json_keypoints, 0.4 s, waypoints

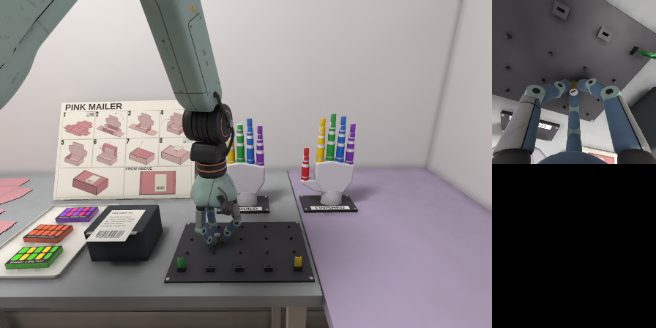R 413 63 26, 1 0 -100, -39 92 0, 12, tips 0 -14 147, 12 7 147, -13 7 147. Base. Camera -16 -276 400, 80 48 -36, 51 -86 -3
{"arm": {"points": [411.7, 62.7, 146.3, 419.1, 48.0, 26.3, 406.6, 77.9, 26.3], "thumb": [0.0, -14.0, 146.7], "index": [11.8, 7.1, 147.2], "middle": [-12.9, 7.4, 146.9]}, "base": [0.0, 0.0, 0.000]}

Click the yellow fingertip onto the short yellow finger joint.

{"arm": {"points": [411.7, 62.7, 157.9, 416.7, 53.7, 37.9, 408.9, 72.1, 37.9], "thumb": [0.0, -1.0, 139.7], "index": [-5.2, -2.9, 135.2], "middle": [4.1, -2.6, 135.9]}, "base": [-0.6, 0.0, 0.000]}
